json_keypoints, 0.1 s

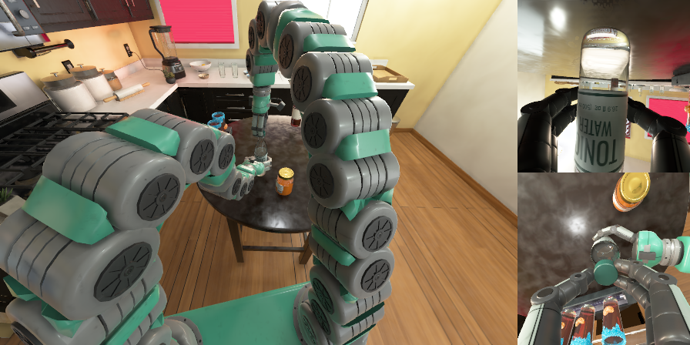R 620 -148 226, 0 0 -100, -86 51 0, 21, tips 0 -18 144, 12 21 145, -12 19 146. L 629 -151 76, 80 -50 -34, 53 85 0, 40, tips 0 28 143, 12 -31 146, -12 -28 146. Camera 30 -16 590, 70 -14 -70, -20 -98 0
{"right": {"points": [620.1, -148.2, 346.5, 637.9, -158.4, 226.5, 602.7, -137.5, 226.5], "thumb": [0.0, -18.3, 144.2], "index": [11.5, 20.5, 145.3], "middle": [-11.5, 19.0, 145.5]}, "left": {"points": [533.1, -91.5, 116.9, 644.6, -125.8, 76.0, 613.1, -176.5, 75.9], "thumb": [0.0, 27.6, 143.4], "index": [11.5, -30.8, 145.8], "middle": [-11.5, -27.6, 145.9]}}

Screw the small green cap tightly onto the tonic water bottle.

{"right": {"points": [620.5, -147.6, 347.1, 631.6, -154.3, 227.1, 609.2, -140.9, 227.2], "thumb": [0.0, 12.0, 128.2], "index": [11.5, -6.0, 133.8], "middle": [-11.5, -6.1, 135.0]}, "left": {"points": [533.0, -91.3, 117.5, 640.5, -131.9, 76.5, 616.8, -169.9, 76.4], "thumb": [0.0, -3.0, 130.8], "index": [11.5, -4.4, 137.1], "middle": [-11.5, -1.1, 136.4]}}
